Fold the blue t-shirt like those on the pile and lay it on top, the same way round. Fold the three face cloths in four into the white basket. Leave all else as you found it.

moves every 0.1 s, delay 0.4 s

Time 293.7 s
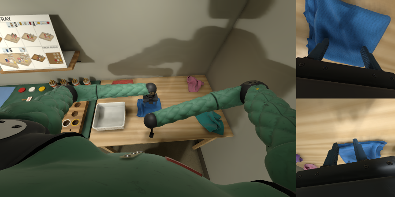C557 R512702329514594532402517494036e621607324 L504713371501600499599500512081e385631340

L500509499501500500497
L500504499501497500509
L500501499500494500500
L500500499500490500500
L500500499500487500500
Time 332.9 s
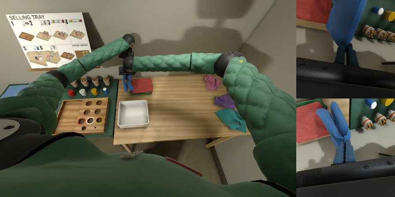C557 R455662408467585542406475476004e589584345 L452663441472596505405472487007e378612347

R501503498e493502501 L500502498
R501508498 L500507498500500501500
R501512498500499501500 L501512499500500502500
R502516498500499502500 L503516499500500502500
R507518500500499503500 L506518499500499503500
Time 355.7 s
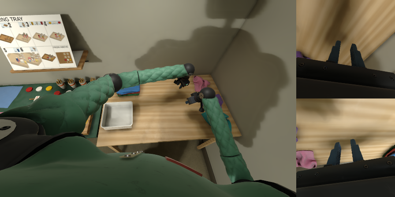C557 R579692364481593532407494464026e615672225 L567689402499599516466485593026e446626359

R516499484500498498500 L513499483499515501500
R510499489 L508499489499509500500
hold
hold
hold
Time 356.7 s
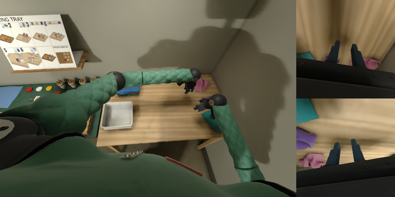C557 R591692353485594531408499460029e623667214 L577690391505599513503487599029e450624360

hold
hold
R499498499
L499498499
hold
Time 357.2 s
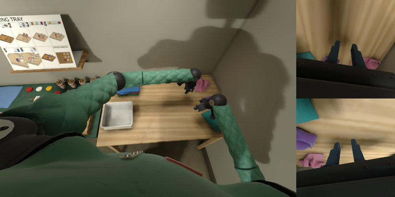C557 R591692353485594532408499460029e623667215 L577690391505599513503487599029e450624360

R503499495500499499500 L503499495500504500500
R511499488500498498500 L509500488500511501500
R516499483499497498500 L514500483500516501500
R518499481499496498500 L515501481500517501500
R518499482499495498500 L515502480500517501500
R517501481499495497500 L515502481500517500500
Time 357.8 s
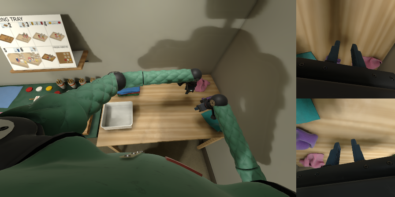C557 R594691351486594531409500458029e626666212 L579690389505599513510487599029e452624360

R516501482499495497500e513490488 L514502482500516500500
R517501482499495498500 L514502481500517501500
R516502482499495498500 L514503481500517501500
R517503482499495497500 L515503481499517501500
R517503481499495497500 L515503481499517501500e521495499
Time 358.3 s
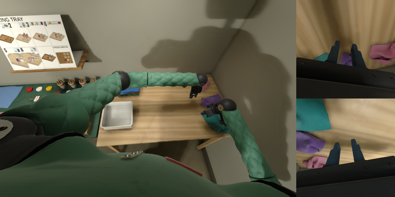C557 R604692341488595528413503450029e634659203 L588692379507599511542487590029e458623360

R517503482499495498500 L515503481500516501500
R517504481499495498500 L514503481500516501500
R517503481499496498500 L515504480500517500500
R517503481499495497500 L515504481500517500500
R517504482499495497500e510487489 L515505481499517501500
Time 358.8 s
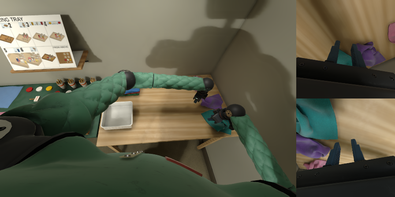C557 R613695331489596525419506442029e642651194 L596694369508599508569489572029e467621360

R515504482499496498500e508488490 L514504481499516501500
R514503483499496498500e509488491 L513504483500514500500
R512502487499496498500 L510503486500512500500
R508502489499497498500 L507502489500509501500
R504500494 L504500493500506500500
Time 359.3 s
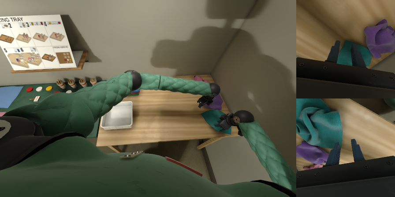C557 R623698322491597523424508435029e648642185 L605698359508600504588491547029e475620358

R501499497
hold
hold
L499498499
L499498499500498500500
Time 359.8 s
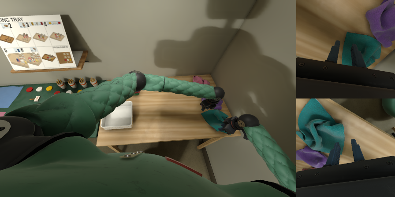C557 R627699317492597521428509432029e651638181 L609699354508600503594491533029e479620357

L499498500500495501500
L499499500499492501500
L499499500499488500500
L499499501499486500500
L499499501498485501500
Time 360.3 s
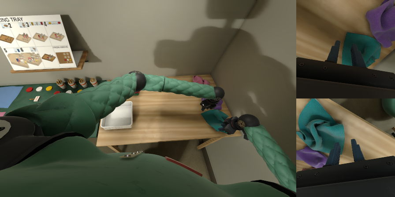C557 R627699317492597521427509432029e651638181 L609699354508600503593492536029e480620356

L499500501498484501500
L500500500498483501500
L501500500498484501500e510503493
L500501500498484501500
L500501500499484501500
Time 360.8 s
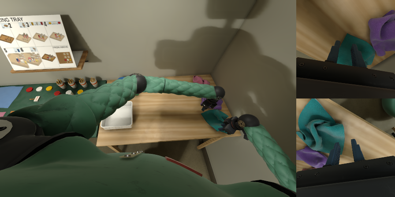C557 R627699317492597521427509432029e651638181 L609700355506600502580494560029e481623354

L501502500499483501500
L501502501498484500500
L500503500498484500500
L501503500498484501500
L501503500498483501500
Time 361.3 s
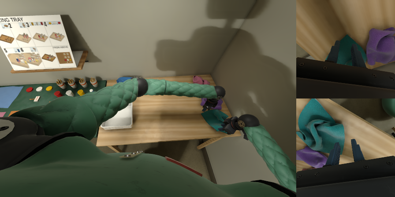C557 R627699317492597521427509432029e651638181 L610701356503600500557498582029e483626351

L501504500499483501500
L502505499499484501500
L502505499498484501500
L502505500498484501500e512503491
L502505500498484501500e512502492
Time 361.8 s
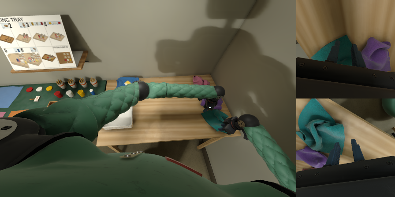C557 R627699317492597521427509432029e651638181 L611704356502600497528502596029e484630346

L501507500498484501500
L501507499499484500497
L502507500499484500497
L503510499499484501500
L504515498499485501500
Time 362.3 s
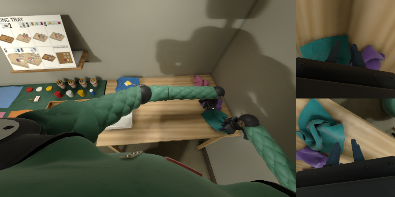C557 R627699317492597521427509432029e651638181 L613708356501600493497507600029e487634342

L503519498499488500500
L502523498500492499500
L500521498501495499500
L499516499
L499509499500500500496
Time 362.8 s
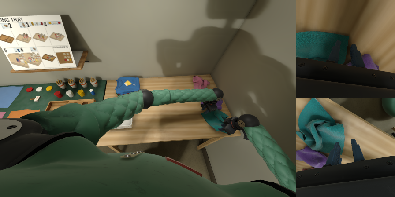C557 R627699317492597521427509432029e651638181 L615716356502600491469509595026e491638336

hold
L500500497500500500492
L500500497
L500500497500500500494
L500500496
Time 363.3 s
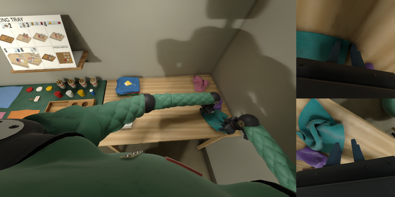C557 R627699317492597521427509432029e651638181 L616724356503600492465509593022e493640333

L499500496501500500495
L499500496
L499501496500500500497
L500501496
hold
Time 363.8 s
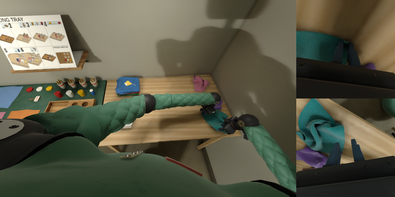C557 R627699318492597521427509432029e651638182 L616723355503600492465508593009e493640333

L499501497
hold
L499502498500500500490
hold
L498502499
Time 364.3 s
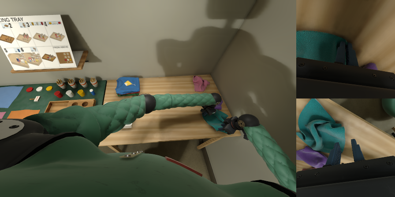C557 R627699318492597521427509432029e651638182 L617723354503600492465508593005e493640333

hold
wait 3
L492497498500501501500e502496502
L486493497501501502500
L479490497501500503500
L474487496501500504500
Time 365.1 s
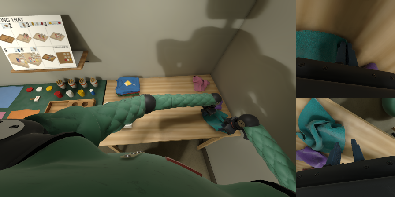C557 R627699318492597521427509432029e651638182 L617723354504600492465509593004e493640333

L470489496501499504500
L466493497501498503500
L464497498501498503500
R499499500500499500500 L464497498501498504500e477502507
R497498504500497500500 L464497499501497504500e477501508
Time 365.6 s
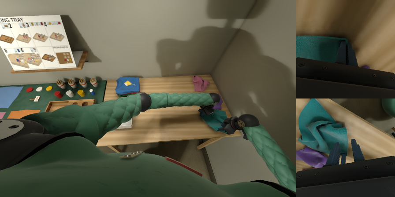C557 R627699317492597521427509432029e651638181 L607719352499600494465505593003e482642337

R494496509499494499500 L463498501500497503500e475502506
R490495515499491498500 L465499501500498502500
R487495520499489498500 L465498502500498502500
R485495522499487498500 L466498503
R484495525499485498500 L465499505
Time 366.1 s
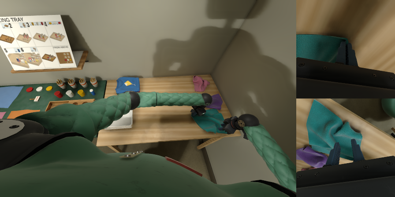C557 R626699319491598520430509429029e652638184 L588718352493600496460501592003e465644341

R484496525498485498500 L467499505
R483496526499485498500 L466499506500499500500
R482497526498486498500e494512540 L466499508e474496505
R482498525497486497500e492512541 L467499510500499501500
R482499526497486496500 L466498512
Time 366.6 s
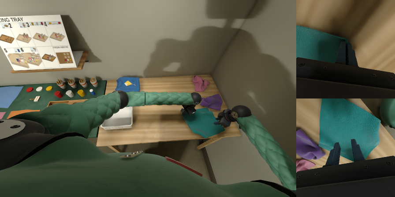C557 R620697331491598516449509414029e654641201 L569718354491600496458500591003e448646343

R482500526497486496500 L467499513500499500500
R481500526497486496500 L468499514
R481501526497486496500 L468499514
R482502524497488496500 L471499514500499500500
R484502522497490496500 L474499513
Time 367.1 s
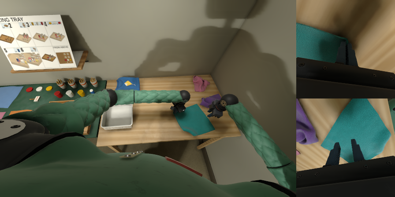C557 R611697345493599508475506403029e652646222 L552718359491599495457500590003e431644345

R487501517498492497500 L480498511
R491500511498494498500 L486498507
R495500505499496499500 L493498503501499500500
hold
L499499499
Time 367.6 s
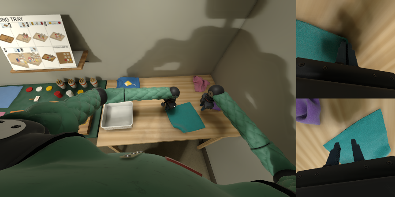C557 R602699359499600501498501400029e647648241 L537718367491599495456500590003e419641345

hold
hold
hold
hold
L499499500
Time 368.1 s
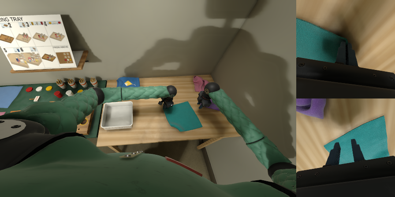C557 R601699361500600500503500400029e647648243 L534718369491599496455500589003e417641345

R499498499
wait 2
R495500505500499500500
R491501513499497500500
R488504519498495499500 L498499500
R486507523498493499500
R485511524498492499500
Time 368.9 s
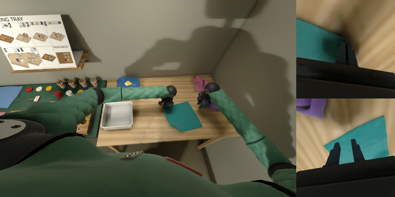C557 R600699361500600500503500400029e646648244 L534718369491599496455500589003e417641345

R485513523497492500500
R486515520497492500500
R487517519498492499500
R489520516498493499500
R490521514499494500500
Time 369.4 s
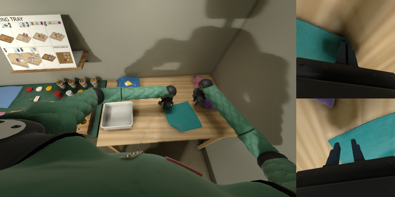C557 R594704373501600496515496401029e639650259 L534718369491599496455500589003e417641344

R492523509e481507515
R495522505
R497517502
R499511500500500499494
R500506498
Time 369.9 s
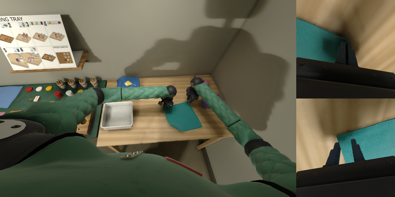C557 R588716382502600492528491404029e631651269 L534718369491599496455500589003e417641344

R500501497500500500490
R500499497
R500499496500500500493
R500499496
R500499497500500500497
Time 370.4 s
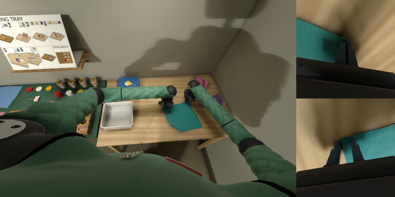C557 R588724383503600491528491404019e629653269 L534718369491600496455500589003e418641344

R500499497
R500499496500500500497
hold
R499499497500500500504
R499499497500500500495
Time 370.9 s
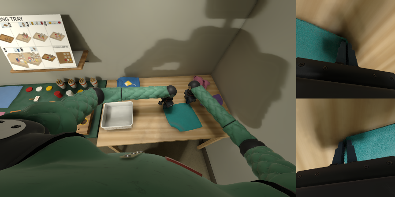C557 R588723382502600491528491404008e629653268 L534718369491599496455500589003e418641344

hold
hold
R499499500
hold
hold
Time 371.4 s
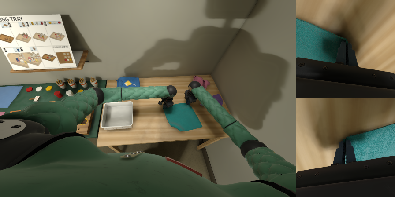C557 R588724381502600491528491404004e630653267 L534718369491600496455500589003e418641344

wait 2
R498494502501501500500 L498498503500503499500
R497489505502503500500 L497498508501506498500e500493507
R496486509503504500500 L496497513502509497500
R495485513503505500500 L495496517502511496500
R494486517503506500500 L493495522501510496500
R494489521503506501500 L492495526501509497500
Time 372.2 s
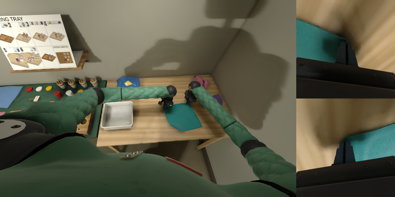C557 R588722382502600492527492404003e630653268 L534718370492600496458500591003e417639346

R494493524503505501500 L492495528501509498500
R493493526503505500500 L493495529501509498500
R495495525502504500500 L494495528501508498500
R496495524502502500500 L495496527501506498500
R496495523 L495496527501504499500
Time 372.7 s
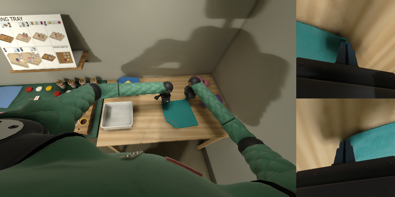C557 R586716391500600497517497402003e626652274 L531717382497600499475500597003e413634349

R495496523501501500500 L495496528
R496496522 L496496525500502500500
R497497519 L497497522e512493508
R498497514500501500500 L498497517
R499498509 L498497512501501500500
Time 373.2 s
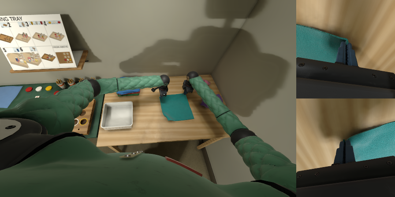C557 R583714405500600500513500401003e620650284 L529715397500600500487500599003e414629352

R499498505 L499498505
hold
hold
hold
hold
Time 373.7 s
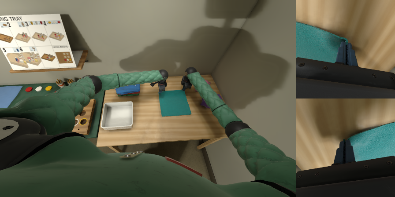C557 R582714413500600500511500401003e616648290 L527714407500600501489499599003e416627354

hold
hold
R500498499
L500498498
hold
hold
